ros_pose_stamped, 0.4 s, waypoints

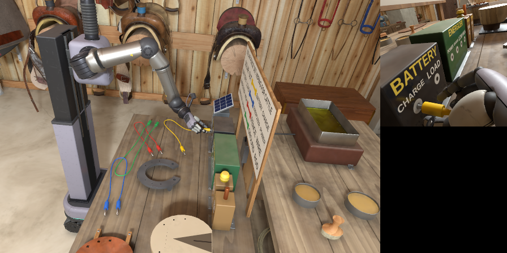R 617 -182 63, 87 0 -50, 0 -100 0, 16, tips 12 20 104, 13 59 105, 6 37 62, -8 34 55. Base. Camera 555 -1248 759, -1 84 -54, 100 6 7
pose: {position: {x: 0.6168, y: -0.1822, z: 0.0626}, orientation: {x: 0.865, y: 0.000, z: 0.501, w: 0.000}}
gripper: {position: 0.0155}
thumb: {thumb_x: 0.0122, thumb_y: 0.0195, thumb_z: 0.1043}
index: {index_x: 0.0128, index_y: 0.0587, index_z: 0.1049}
middle: {middle_x: 0.0056, middle_y: 0.0366, middle_z: 0.0621}
ring: {ring_x: -0.0082, ring_y: 0.0337, ring_z: 0.0548}
base: {forward: 0.0000, left: 0.0000, turn_left: 0.000}

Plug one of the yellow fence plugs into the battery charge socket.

pose: {position: {x: 0.6177, y: -0.1819, z: 0.0612}, orientation: {x: 0.865, y: 0.000, z: 0.501, w: 0.000}}
gripper: {position: 0.0097}
thumb: {thumb_x: 0.0132, thumb_y: 0.0235, thumb_z: 0.1042}
index: {index_x: 0.0128, index_y: 0.0557, index_z: 0.1049}
middle: {middle_x: 0.0055, middle_y: 0.0367, middle_z: 0.0618}
ring: {ring_x: -0.0082, ring_y: 0.0339, ring_z: 0.0553}
base: {forward: 0.0001, left: 0.0001, turn_left: 0.000}
